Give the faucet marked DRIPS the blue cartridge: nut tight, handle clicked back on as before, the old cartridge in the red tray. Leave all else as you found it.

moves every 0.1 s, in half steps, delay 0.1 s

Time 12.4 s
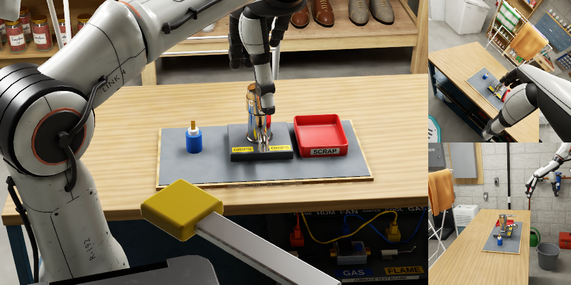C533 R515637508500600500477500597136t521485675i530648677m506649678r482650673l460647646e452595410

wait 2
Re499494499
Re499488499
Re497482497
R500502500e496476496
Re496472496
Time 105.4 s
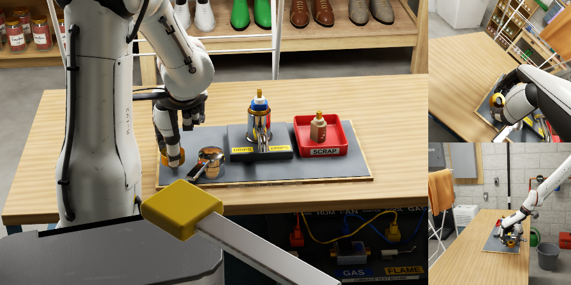C533 R477695551501600501477499597039t522535676i534594678m508596677r486558581l469559574e469566442

R564436528499448501500r500502499l500501499
R579440533499440501500
R582440533499436501500
R577442532499438501500r499502499
R573446531499442501500
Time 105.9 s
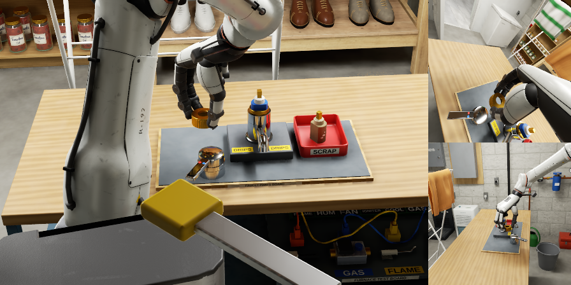C533 R496678560501600501430500571039t522535676i534594678m508596677r486560580l469560573e481572455

R569446529499444501500
R561454525499450501500
R556458523499454501500
R550462520499460501500
R544464520500462500500
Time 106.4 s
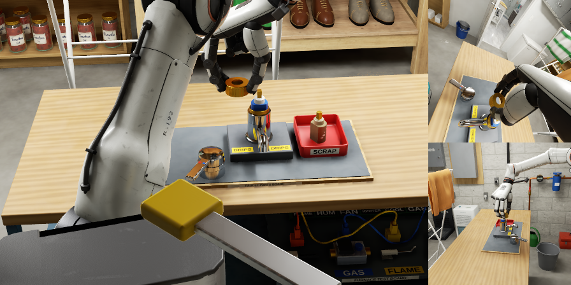C533 R513666567500600501405500532039t522535676i534594678m508596677r485561580l469560573e494587472

R540468519500466500500
R534476516499470501500
R529494511497476500500
R519512507499484499500
R507520504500492500500
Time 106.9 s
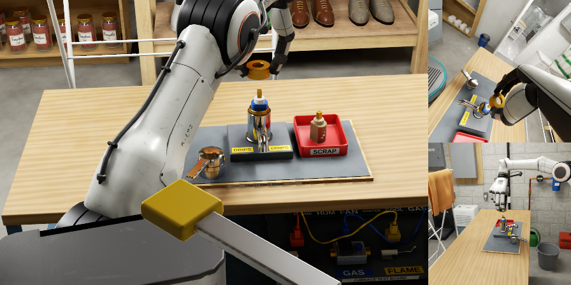C533 R521662571500600501400500509039t522535676i534594678m508596677r485561580l469560573e501602483

R500518500500496500500
hold
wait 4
R497498497
hold
hold
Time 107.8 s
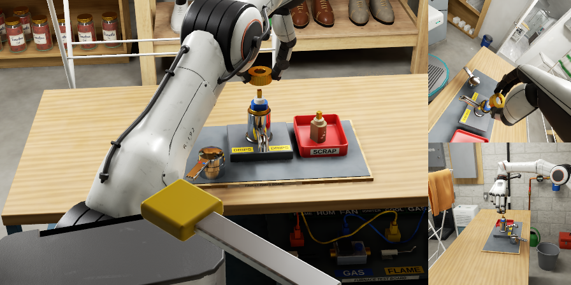C533 R522665571500600500400500506039t522535676i534594678m508596677r485561580l469560573e502606485

Rt501526493
hold
hold
R496506496
R496518493
R497530494
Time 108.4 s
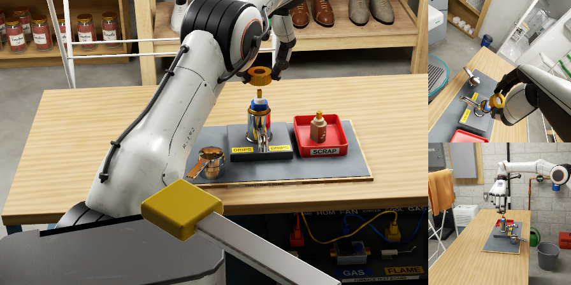C533 R521667571500600500400500506039t521535676i534594678m508596678r485561580l469560573e502605485

R497538497
R499540499
R499534499
R498526496
R498520496
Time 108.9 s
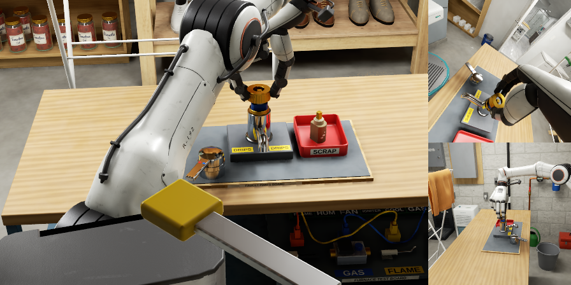C533 R521677571500600500400500506039t521535676i534594678m508596678r485561580l469560573e502606485

R500516497
R499512499
R499506499
hold
R499500499
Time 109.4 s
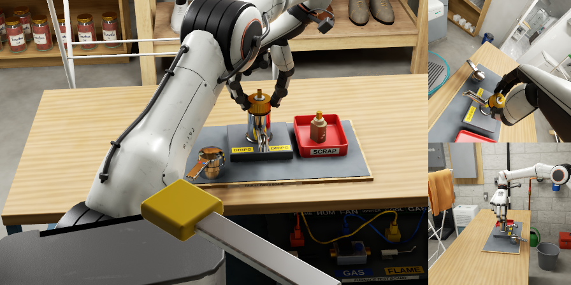C533 R521681571500600500400500506039t522535676i534594678m508596677r485561580l469560573e502606485

hold
Rt502529492i497484495m500486495
R499500499500508500500t504538488i497479494m500482493
R499500499500518500500t504540487i497479493
R499500499500534500500m500481493
R497500497501550499500
R497500497501568499500
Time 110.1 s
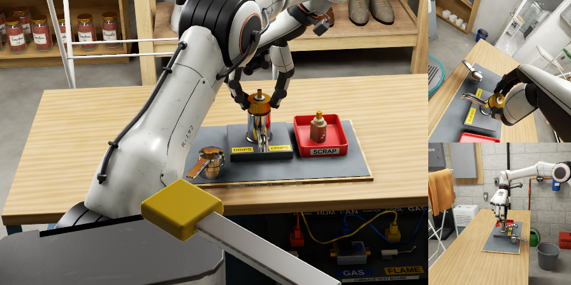C533 R521681571500600500403500525038t522535676i534594678m508596677r485561580l469560573e501598480

R497500497501580499500
R498500496503586500500
R498500496504590498500
R498500496503586497500
R498500496503576497500
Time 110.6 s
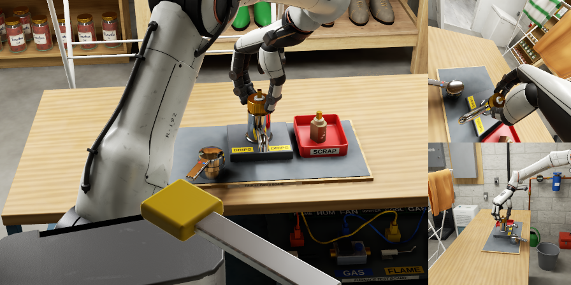C533 R521681571499600500448500586038t521535676i534593677m508596677r485561580l469560573e490579463

R498502496501566499500
R500502494500560497500
R500502494500550497500
R500502494500540497500
R500502494500534497500
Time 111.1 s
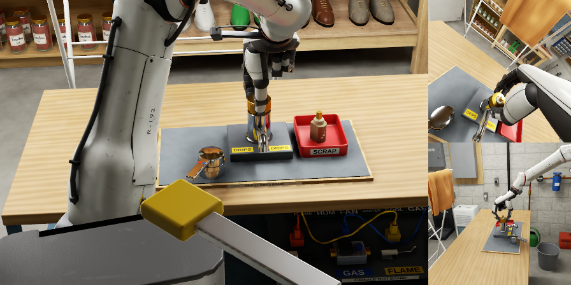C533 R521681571499600500499500600038t521536676i535594678m508596678r485561580l469560573e482573456

R500502494497532497500
R500502494497534497500
R498502493499534499500
R498502493499532499500
R498502493499532499500
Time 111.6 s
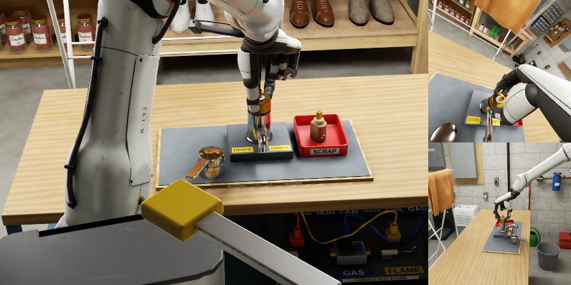C533 R521681571500600501534499594038t522536676i535594678m508596678r485561580l469560573e477570453

R500502494499534499500
R500502494499534499500t505539487i496478493m500480492
R500502492497532497500
R500502492496532499500
R498502493497540500500
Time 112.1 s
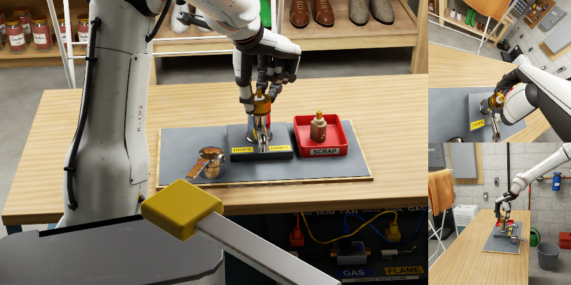C533 R521681571500600501561499579038t523536676i535595678m509596678r485561580l469560573e475570454

R498502493497554500500
R500502494497564497500
R500502494497570497500
R500502494496582499500
R500502494497592500500
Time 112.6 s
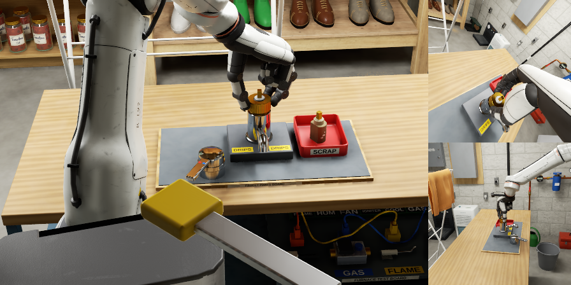C533 R521681571500600501594500534038t524536676i535595678m509596677r485561580l469560573e472575464

R500500494497592500500
R498500493496590499500t501539486
R498500496494586500500
R498500496496584502500
R497500494499580501500
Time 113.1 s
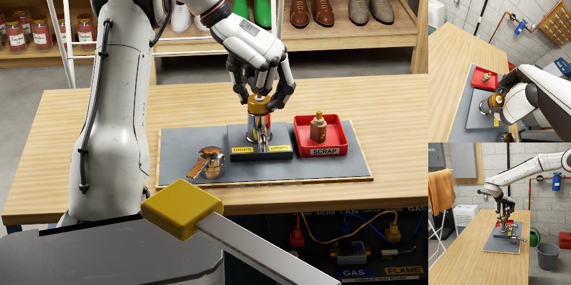C533 R522681571500600500588500452038t524535676i534594678m509595677r485561580l469560573e474593485

R500500494499574501500
R498500496499562501500
R497496494499544501500
R497494494499528501500
R496492496499518501500t500540487m500482493
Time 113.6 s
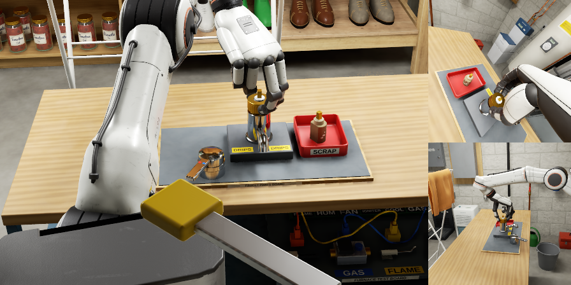C533 R522681571500600500551500414038t524535676i534594678m509595677r485561580l469560573e479608496

R496492496501510501500
R496492496501504501500
hold
hold
R496494496t500533490i497483495m499485494
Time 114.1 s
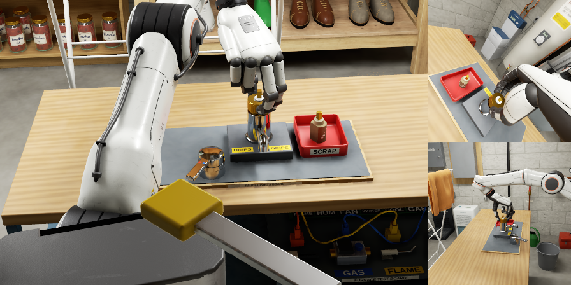C533 R522681571500600500543500410038t523535676i534594678m509595677r485561580l469560573e480612498

R496498496500498500500t500513497i499493498m500494498
R497498497500496500500t500499500i500501500m500501500
R496498499500492500500t500499500i500501500
R497498500500474500500t500499500i500502500m500502500
R499498499500456500500t500498500i500502500m500502500
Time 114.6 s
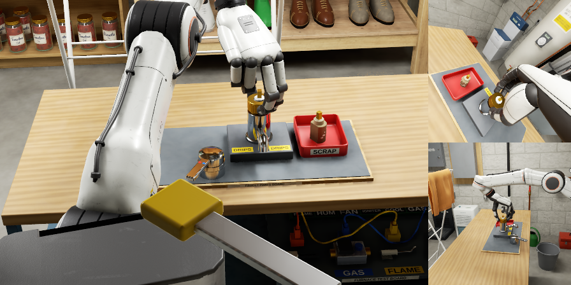C533 R522681571500600500548500412042t524533677i535596678m509597678r485561580l469560573e480611497

R497496497500440500500t499496500i500505500m500505500r500499501l500499501
R497496497500430500500t498494500i499508500m500508500r500499502l501497504
R497496497501424499500t498497500i499506500m500505500r500497509l502496506
R499496499503420500500r500497507l501499506
R500494497503416500500t499501500r500499503l500499503
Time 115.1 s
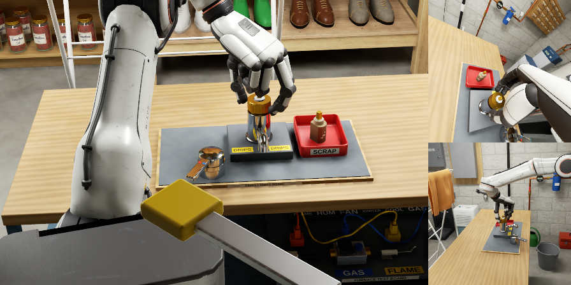C533 R521682571499600499593500464055t522528677i534604678m509605678r486558587l469556579e473588481

R500494497501414499500r500498504l500500502
R498496496501410499500l501500502
R498496496503412500500r500500503l501500502
R500496497503416500500r500501502l501500502
R500496497503422500500r500501502l500500502
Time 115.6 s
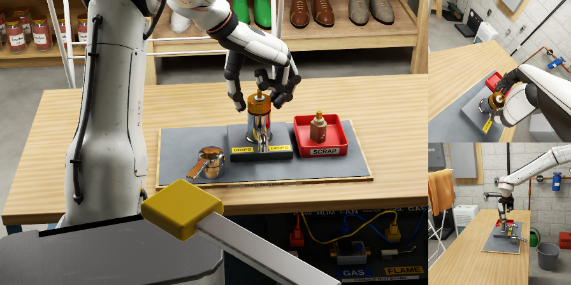C533 R521681571500600498590500543055t521528677i534604678m509605678r486556591l469556582e472574462

R500496497501430501500r500501502l500500502
R501494496503448503500l500500502
R503494497504460501500r500500501
R501496499503466500500l501499501
R501496499501466501500
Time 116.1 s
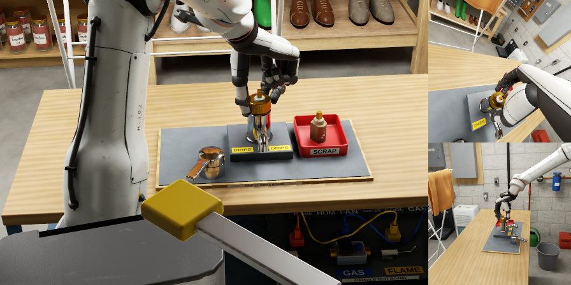C533 R521681571501600499560500580055t521528677i534604678m509605678r486557594l469556584e475571454

R501498499501466501500
R501498499501466501500
R503498497501466501500
R503496497501466501500
R501496499501468501500
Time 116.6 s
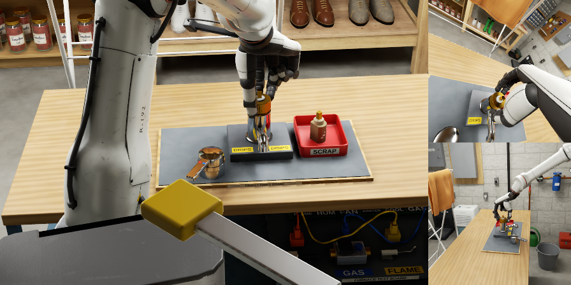C533 R521681571501600499531500595055t521528677i534604678m509605678r486557594l470555584e478571453

R499496499501468501500
R499498499501466501500
R501498499501466501500
R501498499501462501500
R500496500501452501500
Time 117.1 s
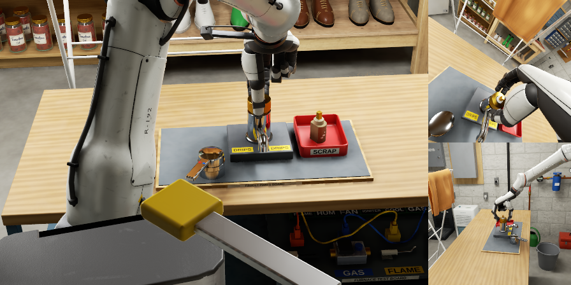C533 R521681571501600500499500600055t521528677i534604678m509605678r486557594l470555584e482572455

R499498499500444503500
R501498499500442503500
R500498497500434503500
R500500497499420501500
R501500499499412501500
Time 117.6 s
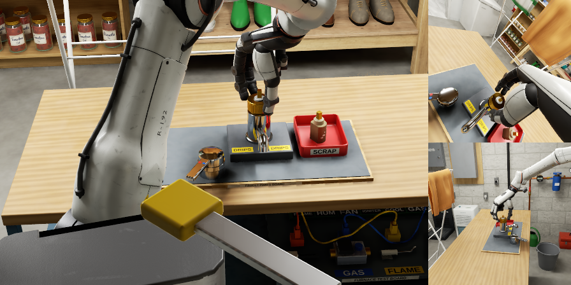C533 R521681571501600501448500586055t521528677i534604678m509605678r486557594l470555584e489578462

R501500499499414501500
R500498497497416503500
R500500497497422503500
R500500497497432503500
R500500497496448502500
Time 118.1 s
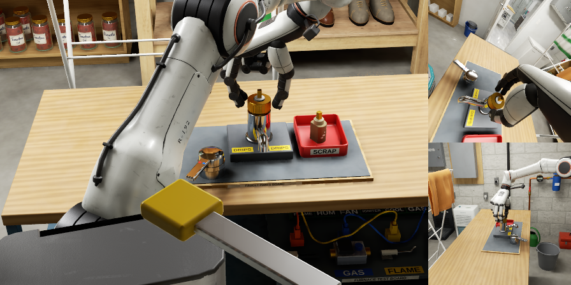C533 R522681571500600502402500518055t521528677i534604678m509605678r486557594l470555585e501601482

R497500497496466502500
R497500497497484500500
R498498496497494500500
hold
hold
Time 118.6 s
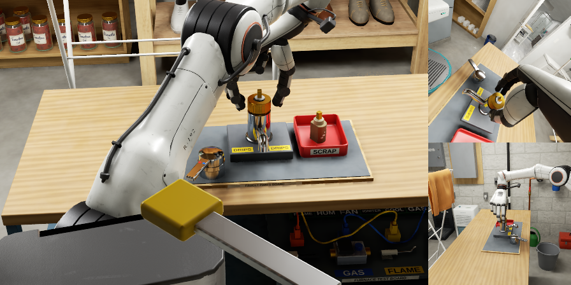C533 R521681571499600501400499501055t521528677i534604678m509605678r486557594l470555585e503608487

Rt500501500i500499500m500499500
Rt500505500i500495500m500495500
R499498499499502499500
Rt500504500i500495500m500495500
R499498499500504500500t500499500i500495500m500495500
R498498496501512501500i500495500m500495500
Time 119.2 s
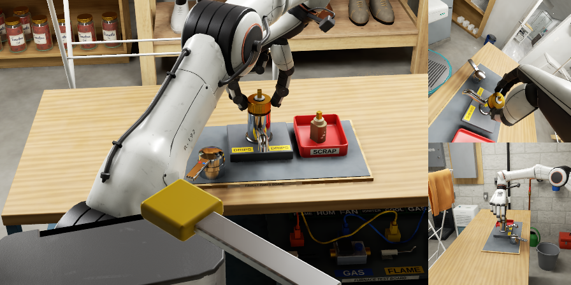C533 R521681571500600500400500503045t522532677i534599678m509599678r486557594l470555585e502608487

R498498496501530499500i500499500m500495500
R500496497501548499500t500507499i499497499m500497499
R500496497501564499500t502523495i498490497m500490496r500501497l500501497
R500496497501576499500t503538489i498483495m499484493r500500496l501500496
R498496496503582500500t505541487i498480494m499481492r500500496l501501496
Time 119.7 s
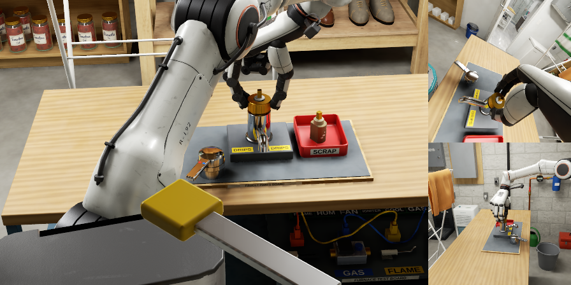C533 R521681571500600499410501543040t521534676i533595677m509595677r486557592l470556583e499592476

R498496496504584498500i497480494m499480492r500500496l501501496
R498496496503588497500t506540487r500500496
R497496497503580497500r500501496l501501497
R498496496503572497500i498480494r500501496l500501497
R498496496503566497500
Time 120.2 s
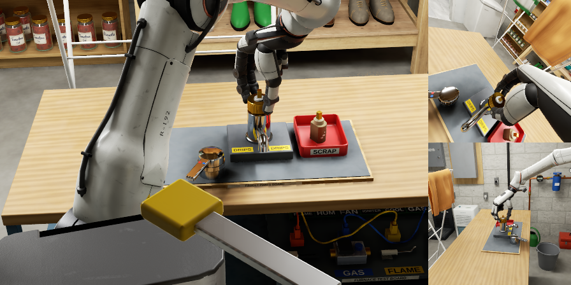C533 R522681571499600499465501594038t520535676i533595677m508595677r486557586l470557577e487576460

R496496496503556497500r500501496l500501497
R496496496500544497500
R497498497500538497500r499501497l500501497
R497498497500536497500
R497498494500536497500r499502498
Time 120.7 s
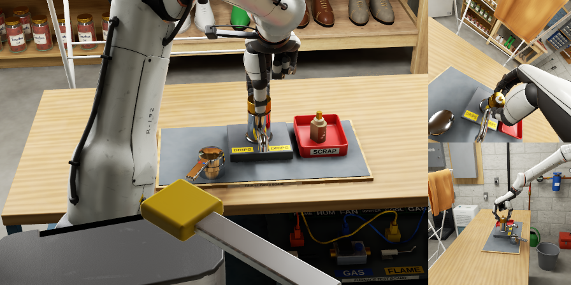C533 R522681571500600500507500600038t520535676i535595677m509595677r486558581l469559573e482572455

R496498496500536497500
R497498497499534499500
R497498497499534499500
R496498496499534499500
R496498496500532497500
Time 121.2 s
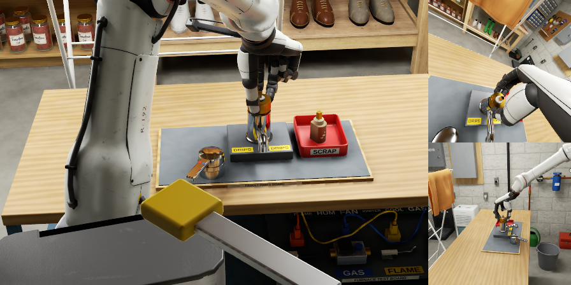C533 R522681571500600500542500591038t520535676i535595677m509595677r485560580l469559572e477571454

R497498497500532497500
R497498497499534499500
R497498497499542499500
R497498497499552499500
R497496497499556499500t507540487i496479494r500501499
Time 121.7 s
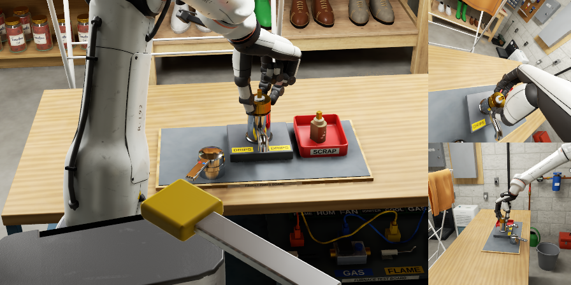C533 R522681571500600500571500570038t520535676i535595677m509595677r485560580l469559572e474571456

R497496497499560499500
R497496497499574499500
R499498499497584497500
R497498500497588497500
R499496499499590499500
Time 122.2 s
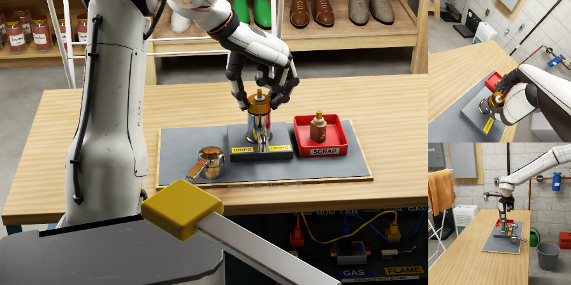C533 R521681571500600500600500510038t522535676i534595678m508595677r486561579l469559572e472579470

R499496499497586500500
R500496500497584500500
R500496500497580500500
R500496500497578500500
R500496500499572501500
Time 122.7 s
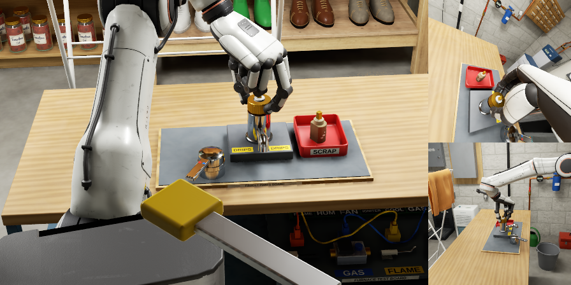C533 R521681571500600500581500442038t522535676i534595678m508595678r486561579l469559572e474594487

R500496500500556500500
R499496499500538500500
R499496499500520500500
hold
hold
